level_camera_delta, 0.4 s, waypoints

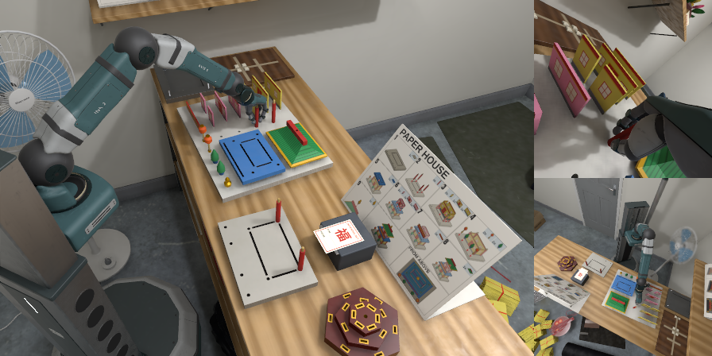R -31 874 1151, 0 100 0, 72 0 70, 7, tips 15 36 124, 24 57 125, 6 59 125. Base. Camera 928, 1 72 70, 100 -1 0

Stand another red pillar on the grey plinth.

R499483499500500500493t500504499i500498499m500498499 B500500500
